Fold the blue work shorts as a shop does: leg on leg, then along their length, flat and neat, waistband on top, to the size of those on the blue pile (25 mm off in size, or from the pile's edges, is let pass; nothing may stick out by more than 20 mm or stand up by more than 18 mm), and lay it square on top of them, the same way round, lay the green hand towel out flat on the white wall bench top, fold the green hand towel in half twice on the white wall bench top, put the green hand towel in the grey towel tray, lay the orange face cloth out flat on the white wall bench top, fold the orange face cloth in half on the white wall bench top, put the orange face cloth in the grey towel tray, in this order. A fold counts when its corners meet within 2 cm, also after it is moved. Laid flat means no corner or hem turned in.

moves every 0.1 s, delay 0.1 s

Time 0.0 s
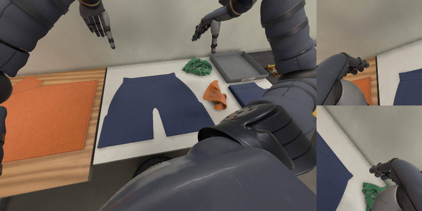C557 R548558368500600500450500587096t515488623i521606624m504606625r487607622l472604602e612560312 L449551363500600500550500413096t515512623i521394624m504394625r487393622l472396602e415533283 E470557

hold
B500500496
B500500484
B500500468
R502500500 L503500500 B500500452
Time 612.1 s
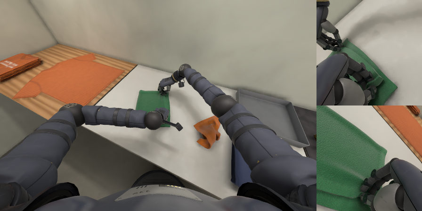C551 R509635385494600500401494511000t517542623i524556626m505557626r487550622l472552610e564581312 L508636328502600506466506406000t517455620i521440625m505443624r487445622l472443609e417586306 E500552

Lt502477488
R501499499 L501499499i498521492r500502500l500501500
R502499498 L501499498t502476487m500509496l500501500
R503499497 L501498497i497521492r500502500l500502500
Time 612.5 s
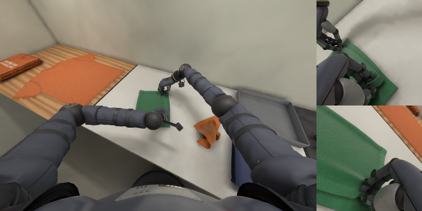C551 R510635384494600501401494511000t517542623i524556626m505557626r487550622l472552610e565581312 L508635328502600506466506406000t516454621i521440626m504444624r487447622l472445609e418586306 E500552

R504498496 L502498496
R504497496 L502498496i499522491
R505498495 L502498495t504475486m501509496
R505498495 L502498495
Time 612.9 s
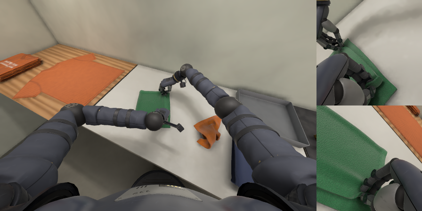C551 R511634383494600501401494510000t517542623i524556626m505557626r487550622l472552610e569582311 L509634326502600506466506406000t514454621i517440626m503444624r487448622l472446609e418586306 E500552

R505498495 L503498495r500501500
R504497495 L503497495
R505497495 L502497495
R504498496 L502498496
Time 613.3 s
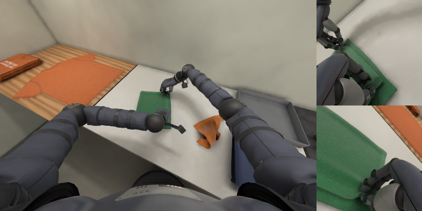C551 R514633380494600501401494511000t517542623i524556626m505557626r487550622l472552610e573583310 L510633324502600506466506406000t515454621i517440626m503444624r487448622l472446609e420586306 E500552

R503498497 L502498496
R503498497 L502498497
R503499498 L501499498
hold
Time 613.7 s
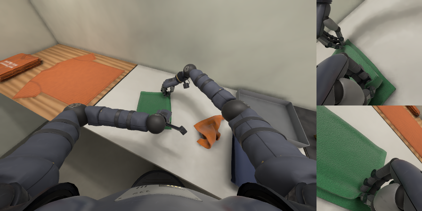C551 R515632379494600501401494511000t517542623i524556626m505557626r487550622l472552610e575584309 L511633323502600506466506406000t515454621i517440626m503444624r487448622l472446609e420586306 E500552

R500499499e503497501 L500500499
hold
hold
hold
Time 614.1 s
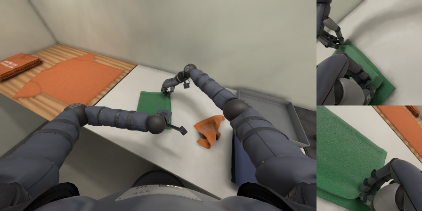C551 R515632379494600500401494511000t517542623i524556626m505557626r487550622l472552610e576583309 L511633323502600506466506406000t515454621i517440626m503444624r487448622l472446609e420586306 E500552

hold
R497494500 L496493500500500497500e491496499
R493489500 L491487500500500493500e481492497
R489486500 L488485500500500491500e476494493
R488486499 L487486499500500492500
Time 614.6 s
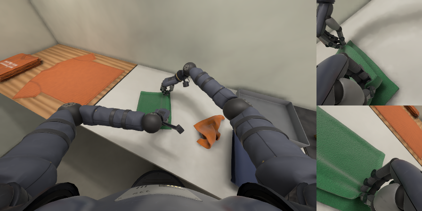C551 R512628379494600500401494511000t517542623i524556626m505557626r487550622l472552610e575582310 L508628323510599506467509406000t515454621i517440626m503444624r487449622l472446609e414584305 E500552

R488486499 L487488499500500492500
R488486499 L488489499500500493500
R488487499 L487489499500500493500
R488487498 L486489498500500493500
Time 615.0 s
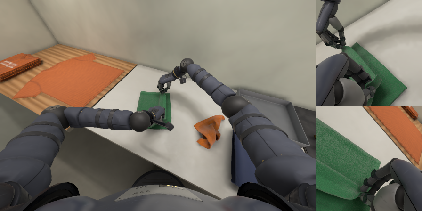C551 R507622379494600500401494511000t517542623i524556626m505557626r487550622l472552610e573579311 L503623322521598506468513406000t515454621i517440626m503444624r487449622l472446609e403583300 E500552

R488487498 L486489498500500494500
R487487498 L487489498500500494500
R487488498 L487489498500500494500
R488488497 L486489498499500494500
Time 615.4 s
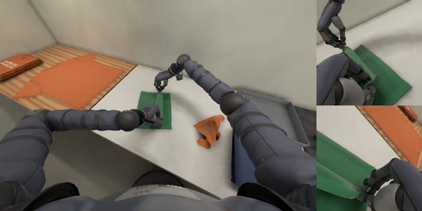C551 R502617378494600501401494511000t517542623i524556626m505557626r487550622l472552610e571577312 L498618322530595506469516406000t515454621i517440626m503444624r487449622l472446609e394581294 E500552

R488488497 L486489497499500494500
R487488497 L487488496500500494500
R487488497 L487489496500500494500e480490484
R487488497 L486489497500500494500e480489483
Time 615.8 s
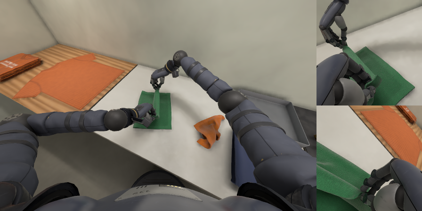C551 R496612377494600500401494511000t517542623i524556626m505557626r487550622l472552610e569575314 L492613320538592506471518406000t515454621i517440626m503444624r487449622l472446609e385578287 E500552

R487488497 L485490498500500494500e480490481
R486489497 L485491497500500494500e481491479
R486489498 L485491497500500494500e482490478
R487490498 L486492497500500495500
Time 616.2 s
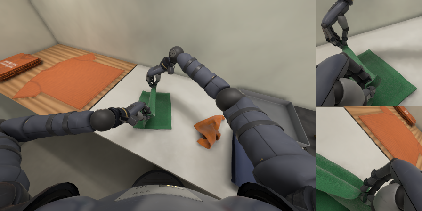C551 R490607376494600500401494510000t517542623i524556626m505557626r487550622l472552610e565573315 L486609319546588506472521406000t515454621i517440626m503444624r487449622l472446609e377573279 E500552

R493495498 L492495498
R499500499 L500499500
R507505500 L508504500500500502500
R513508500 L514508500500500505500
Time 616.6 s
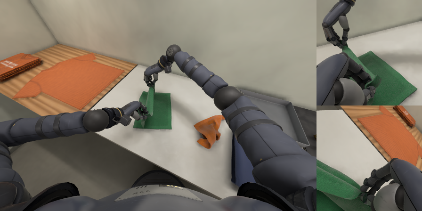C551 R490606375494600501401494511000t517542623i524556626m505557626r487550622l472552610e565573315 L485609319548588506473521406000t515454621i517440626m503444624r487449622l472446609e376573277 E500552

R515510499 L516509499500500506500
R515511499 L515509500500500506500
R514511500 L514510500500500506500
R514511500 L514510499500500506500
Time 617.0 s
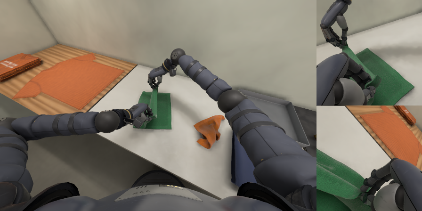C551 R496611375494600501401494511000t517542623i524556626m505557626r487550622l472552610e570576313 L491613319540592506471519406000t515454621i517440626m503444624r487449622l472446609e384578286 E500552

R513512499 L514510499500500506500
R514512500e511504496 L514510500500500506500
R514512500e510503497 L514511500500500506500e521505517
R513512500 L513511500500500506500
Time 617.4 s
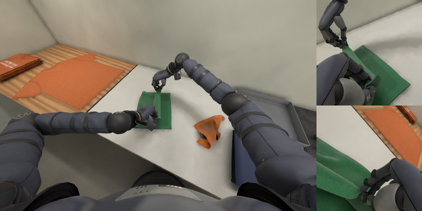C551 R502616375494600501401494511000t517542623i524556626m505557626r487550622l472552610e574578312 L497618318531595506469516406000t515454621i517440626m503444624r487449622l472446609e393581293 E500552

R512512500 L513511500500500506500
R512512500 L513511500500500506500
R513512500 L513511500500500506500
R513513500 L512512500500500506500
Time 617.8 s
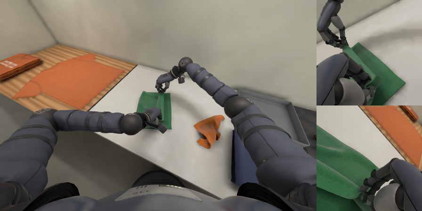C551 R507622375494600500401494511000t517542623i524556626m505557626r487550622l472552610e577581310 L502623319523597505468513406000t515454621i517440626m503444624r487449622l472446609e402584299 E500552

R512513500 L512512500500500507500
R511513500 L512511500501500507500
R511514500 L512511500501500507500
R511514501 L511513500500500508500
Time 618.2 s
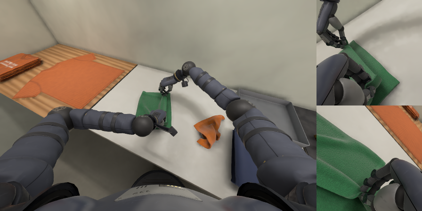C551 R512627375494600500401494511000t517542623i524556626m505557626r487550622l472552610e579583308 L507628319512599506467510406000t515454621i517440626m503444624r487449622l472446609e412587303 E500552

R510514500 L511513500500500508500e524501509
R508513500 L509512499500500507500e521500508
R505508500 L505507499500500505500
hold
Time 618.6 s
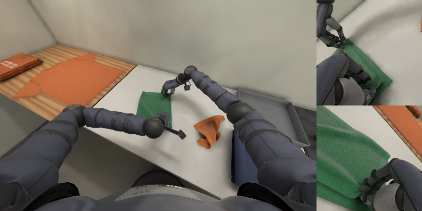C551 R515633375494600500401494511000t517542623i524556626m505557626r487550622l472552610e580585307 L510633319502600506466506406000t515454621i517440626m503444624r487449622l472446609e420587306 E500552

hold
hold
hold
hold
R501500501 L501500501
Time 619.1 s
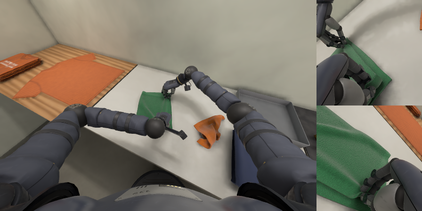C551 R515632375494600500401494511000t517542623i524556626m505557626r487550622l472552610e580585307 L510633319502600506466506406000t515454621i517440626m503444624r487449622l472446609e420587306 E500552

R502500502 L502500501
R503500502 L503500501
R504500502 L503500501
R504500502 L503500501
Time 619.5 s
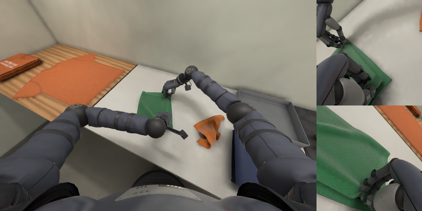C551 R517633376494600500401494511000t517542623i524556626m505557626r487550622l472552610e580585307 L511633319502600506466506406000t515454621i517440626m503444624r487449622l472446609e421587306 E500552

R504500502 L502500501
R504500502 L502501501
R503501501 L502502501
R502501501
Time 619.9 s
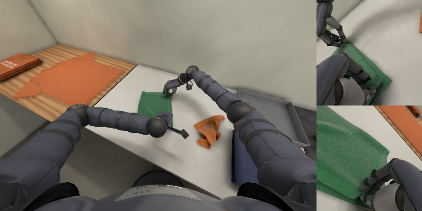C551 R518633377494600500401494511000t517542623i524556626m505557626r487550622l472552610e580585307 L512633320502600506466506406000t515454621i517440626m503444624r487449622l472446609e422587306 E500552

hold
hold
hold
R496493499 L496493500500500497500
R492486499 L492486500500500493500
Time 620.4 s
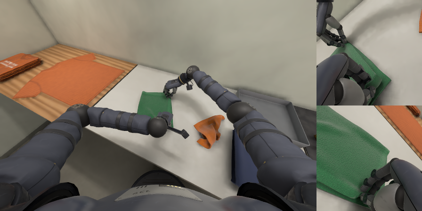C551 R518633377494600500401494511000t517542623i524556626m505557626r487550622l472552610e580584307 L512633320502600506466506406000t515454621i517440626m503444624r487449622l472446609e421587306 E500552

R489483500 L489483500500499492500
R487484500 L489484500500500492500
R487486500 L489486500500500492500
R487486501 L488487500500500492500
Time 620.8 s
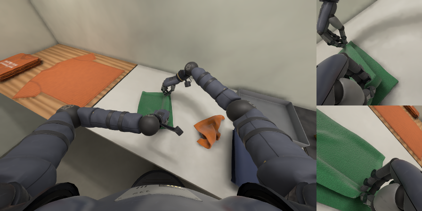C551 R514626377494600501401494511000t517542623i524556626m505557626r487550622l472552610e578582309 L508626320514599506467511406000t515454621i517440626m503444624r487449622l472446609e411586303 E500552

R487486501 L487488500500500493500
R486487500 L487487500500500493500e477492491
R486487500e494491505 L487488500499500493500
R486487500 L487488501499500493500
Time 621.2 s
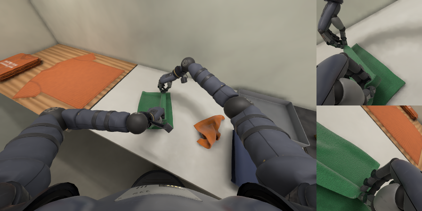C551 R508620377494600500401494510000t517542623i524556626m505557626r487550622l472552610e575579311 L503620320525597506468514406000t515454621i517440626m503444624r487449622l472446609e401583299 E500552

R486487500 L487488500500500494500
R485487500 L487488500500500494500
R486487500 L486488500500500494500
R486488500 L486488500500500494500
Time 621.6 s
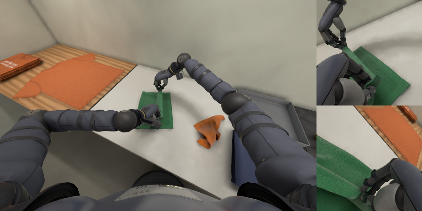C551 R501615377494600500401494511000t517542623i524556626m505557626r487550622l472552610e571576313 L498615320534594506470517406000t515454621i517440626m503444624r487449622l472446609e391580293 E500552

R485488500 L486488500500500493500
R485488500 L486488500500500493500
R484488500 L485489500500500493500
R485488501 L485490500500500494500
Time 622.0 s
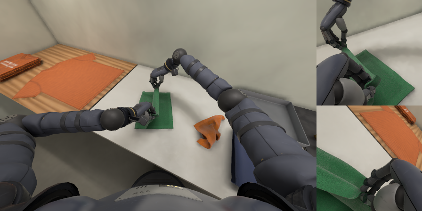C551 R495610377494600500401494511000t517542623i524556626m505557626r487550622l472552610e567573315 L492610320543590506472520406000t515454621i517440626m503444624r487449622l472446609e382577284 E500552

R485489500 L485491500500500494500
R488491500 L488492500500500494500
R498498500 L499499500500500499500
R510506500 L510506500500500504500
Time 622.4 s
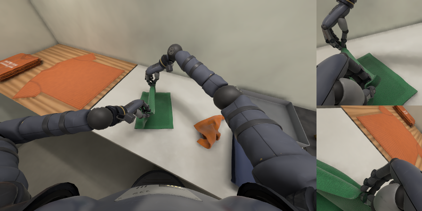C551 R489605377494600500401494510000t517542623i524556626m505557626r487550622l472552610e563571316 L487606320550586506473522406000t515454621i517440626m503444624r487449622l472446609e377574279 E500552

R517512500 L516509500500500506500e518507521
R518512500 L517510500500500506500
R516511500 L515511500500500507500
R514511500 L514511500500500507500
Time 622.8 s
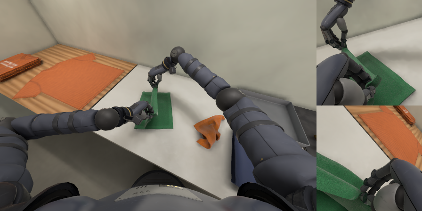C551 R496610377494600500401494511000t517542623i524556626m505557626r487550622l472552610e568574314 L493611320543590506471520406000t515454621i517440626m503444624r487449622l472446609e385578287 E500552

R514512500 L514510500500500507500
R515512500 L515511500500500507500
R516512500 L515512499500500506500
R515512500 L514512499500500506500
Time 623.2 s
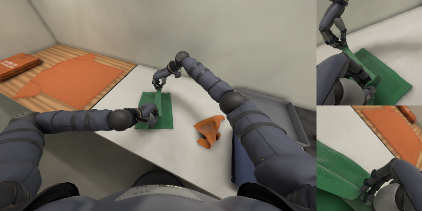C551 R502615377494600501401494511000t517542623i524556626m505557626r487550622l472552610e572577312 L499616320533594506469517406000t515454621i517440626m503444624r487449622l472446609e395582294 E500552

R514513499e510504496 L513512499500500506500
R514512500e510503496 L514511500500500506500
R515513500 L514512500500500507500
R514514500 L513513500500500507500e523502513
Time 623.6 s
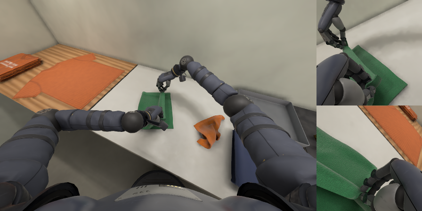C551 R508621377494600501401494511000t517542623i524556626m505557626r487550622l472552610e576580310 L504621320525597506468514406000t515454621i517440626m503444624r487449622l472446609e405585300 E500552

R514514500 L512513500500500507500
R513513499 L512513500500500507500
R512513500 L512513500500500507500
R512515500 L512514499500500508500
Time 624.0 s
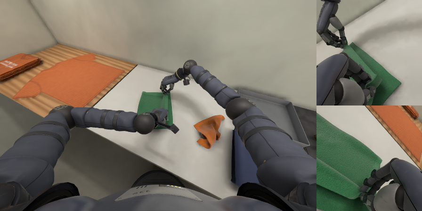C551 R514626377494600500401494511000t517542623i524556626m505557626r487550622l472552610e579582309 L509627320514599505467510406000t515454621i517440626m503444624r487449622l472446609e414586304 E500552

R511516500 L512515500501500508500
R509514500 L511514500501500508500
R505509500 L506509500500500505500
hold
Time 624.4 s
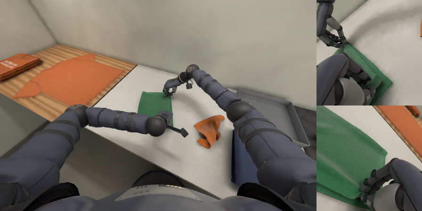C551 R519633377494600500401494511000t517542623i524556626m505557626r487550622l472552610e580585307 L513633320503600506466507406000t515454621i517440626m503444624r487449622l472446609e423588306 E500552

hold
hold
hold
R501501500t502530484i495481492 L500501499t504476487
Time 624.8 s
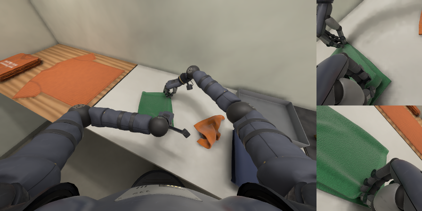C551 R519633377494600500401494511000t517542623i524556626m505557626r487550622l472552610e580585307 L514633320502600506466506406000t515454621i517440626m503444624r487449622l472446609e423588306 E500552

Rt500519491i496488495m499493496r500504500l500503500 L500502498t503487494i503515494m501504498r500497500l500497500
R502502499t499500499i499499499m499500499r500508500l500505500 L499502497t501504501i503505498m501498500r500493500l500493500
R503501499t501492502i503502500m499503500r500510500l500508500 L499501497t500513504i503499500m501495501r500490500l500491500
R504501500t500487502i502507500m500507500r500507499l500511500 L499501496t499517504i502496500m501492501r500490500l500493500
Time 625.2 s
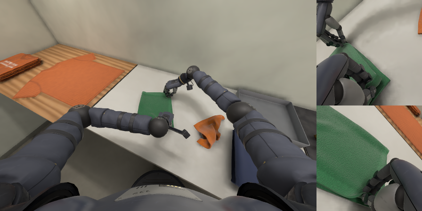C551 R519634377494600500401494511001t515541623i521557626m504557626r487554622l473555610e580585307 L513634320502600506466506406000t516456621i519440626m504443625r487444622l472442609e423589306 E500552

R504500500t500490502i501505500m500505500r500505500l500506499 L499501496t499515503i502496500m500495501r500494500l501495500
R504500499t500490500i500508500m500507500r500508500l500509500 L498500497t500510501i501494500m500494500r500494500l501493500
R503500499t500498500i500502500m500502500r500505500l500503500 L498500497t500502500i500498500m500499500r500498500l500496500
R503500499t500494500i500506500m500506500r500508500l500508500 L499499496t500504500i500494500m500494500r500494500l500493500
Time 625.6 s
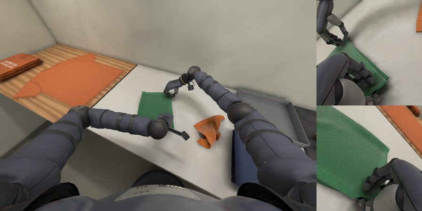C551 R521634377494600501401494511020t515529625i521564625m504564625r487563622l472566609e581585306 L513634318502600506466506406022t515473625i521436625m504435625r487435622l473434609e422589306 E500552

R504499500t500498500i500502500m500502500r500503500l500503500 L499499496t500501499i500498500m500498500r500497500l500497500
R504498500t500493500i500507500m500507500r500507500l500508500 L499498497t500506500i500493500m500493500r500493500l500493500
R504498500t500498500i500502500m500502500r500502500l500502500 L499498497t500502500i500498500m500498500r500498500l500498500
R503498499t500493500i500507500m500507500r500507500l500507500 L499498497t500507500i500493500m500493500r500493500l500493500
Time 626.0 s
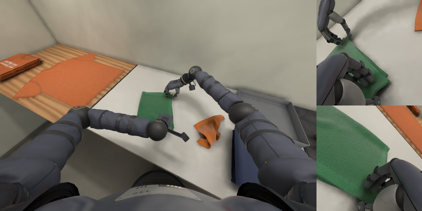C551 R523633377494600500401494511030t515524625i521569625m504569626r487570622l472572610e582585306 L512634317502600506466506406030t515476625i521431626m504430626r487430622l472428609e422589305 E500552

R503498499t500498500i500502500m500502500r500502500l500502500 L499498497t500503500i500498500m500498500r500498500l500498500e501496502
R503497499t500492500i500508500m500508500r500508500l500508500 L499497496t500508500i500493500m500493500r500493500l500493500
R503495500t500498500i500502500m500502500r500502500l500502500 L499495496t500502500i500498500m500498500r500498500l500498500
R504493500t500492500i500508500m500508500r500508500l500507500 L499493497t500507500i500492500m500492500r500492500l500493500
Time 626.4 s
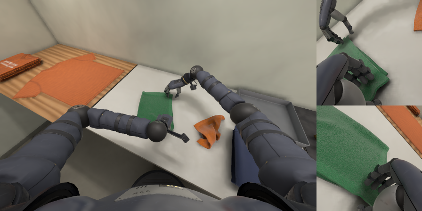C551 R524632377494600500401494511042t515519625i521575626m504575626r487576622l472578610e583585306 L512633315502600506466506406042t515482625i521425626m504425626r487424622l472422609e422588306 E500552

R504492499 L499492497l500495500
L499495498
R500498500
hold
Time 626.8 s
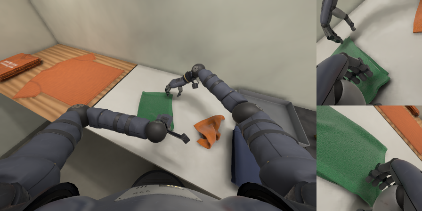C551 R525630377494600500401494511054t515513625i521581626m504581626r487582622l472583610e584584306 L511630314502600506466506406053t515487625i521419626m504419626r487418622l472417609e422588306 E500552

hold
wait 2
L501500500
hold
hold
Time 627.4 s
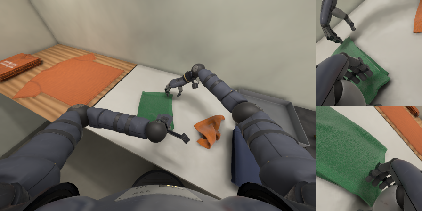C551 R525630377494600500401494511054t515513625i521581626m504582626r487582622l472583610e584584306 L512630314502600506466506406053t515487625i521419626m504418626r487418622l472416609e423588306 E500552

hold
R498498502499506501500 L490496508499499499500
R496496504498513501500l500501500 L479492518
R495495504497515500500e507498497 L474491523499499499500
R495495504497515500500e506497499 L475492523498499498500
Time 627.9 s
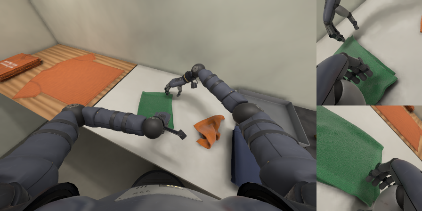C551 R524629378493600499403493523054t515512625i521581626m504582626r487582622l472584610e586584305 L506628319503600505467506406053t515487625i521419626m504418626r487418622l472416609e414584305 E500552

R496496504497516501500e505499499 L477493524498498498500
R496497504497516501500t500499500i500501500r500501500 L479494526
R496498504498515500500 L480496527499499499500
R495498505498515500500 L481497528498499499500
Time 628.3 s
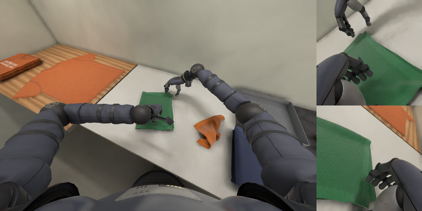C551 R522627380492600496411494545055t515512625i521582626m504582626r487582622l472584610e588583305 L496625330505600503469504405053t515487625i521419626m504418626r487418622l472416609e403580302 E500552

R495499504497515501500 L482497529498499498500e486488496
R496499504497515501500 L484498530498499498500
R496499504498515500500 L486499531498498498500
R496499504498514500500 L488499531t500501500
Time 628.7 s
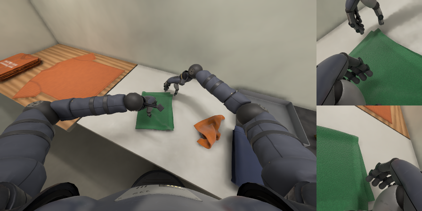C551 R520627381490599494423496564055t515511625i521582626m504582626r487583622l472584610e588583304 L489624343508600499470502405053t515487625i521419626m504418626r487418622l472416609e398575300 E500552

R495500504498513500500 L490501531499499499500
R496501504498512500500 L491502532498499498500
R496501504498511501500 L492502533498498498500e504495504
R496501504498510501500 L492502533l500499500e505495505
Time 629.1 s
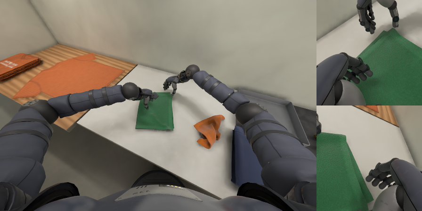C551 R518627383489599493437498577055t515511625i521582626m504582626r487583622l472584610e587583305 L485625356510599497472500404054t515488625i521419626m504418626r487418622l472416609e399574301 E500552

R496502503498509500500 L493503533499499499500e508497506
R496502503498510500500 L493503533499499498500e509499506
R496502503498510500500 L494503533499498498500e511499507
R496502503498510500500 L494504533499498499500e513499508
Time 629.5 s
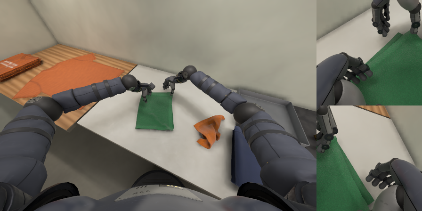C551 R516628385487599492449500586055t515511625i521582626m504582626r487583622l472584610e585584306 L482626371512599495474498403054t515488625i521419626m504418626r487418622l472415609e403573304 E500552

R496502503498512500500 L494504533499499499500
R497502503498513501500 L494504532499499498500
R497503503498514501500 L495505527498498498500
R498505502498514500500 L496507521498498498500
